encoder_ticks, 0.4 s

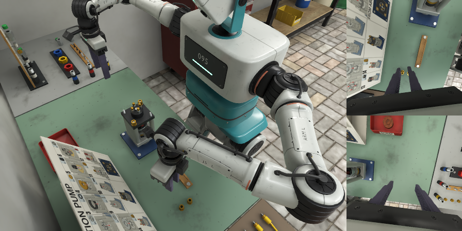R joints 118 75 -102 115 -77 100 -142, 377 -361 192, 0 0 -100, 4 -100 0, 77. L joints 100 48 -97 116 96 -87 0, 402 188 114, 0 0 -100, -93 -37 0, 24. Torso joints 346. Base. Camera 574 458 815, -36 -54 -76, -82 57 -1
3392,2903,882,3354,1169,3189,429,77,3181,2593,945,3370,3138,1054,2044,24,346,0,0,2048

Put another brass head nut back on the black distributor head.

3392,2902,882,3353,1169,3189,429,77,3127,2678,884,3377,3058,1124,2433,24,345,0,0,2048
